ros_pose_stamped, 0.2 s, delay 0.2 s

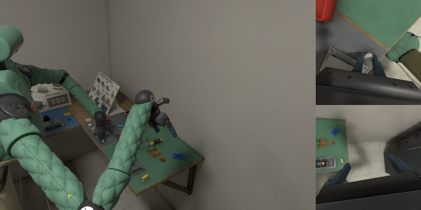R 723 -408 493, 48 -12 -87, 32 -90 30, 110. L 530 248 21, 0 0 -100, -82 -58 0, 25. Base. Camera 285 -1253 1177, 37 79 -49, 92 -40 4
right_pose: {position: {x: 0.7233, y: -0.4078, z: 0.4932}, orientation: {x: 0.947, y: 0.198, z: 0.228, w: 0.111}}
right_gripper: {position: 0.1100}
left_pose: {position: {x: 0.5302, y: 0.2477, z: 0.0211}, orientation: {x: 0.888, y: -0.461, z: -0.001, w: 0.000}}
left_gripper: {position: 0.0248}
base: {forward: 0.0000, left: 0.0000, turn_left: 0.000}

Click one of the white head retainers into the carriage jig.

right_pose: {position: {x: 0.7227, y: -0.4075, z: 0.4937}, orientation: {x: 0.947, y: 0.198, z: 0.228, w: 0.111}}
left_pose: {position: {x: 0.5345, y: 0.2401, z: 0.0998}, orientation: {x: 0.885, y: -0.466, z: 0.006, w: -0.002}}
left_gripper: {position: 0.0000}
base: {forward: -0.0001, left: -0.0001, turn_left: 0.000}
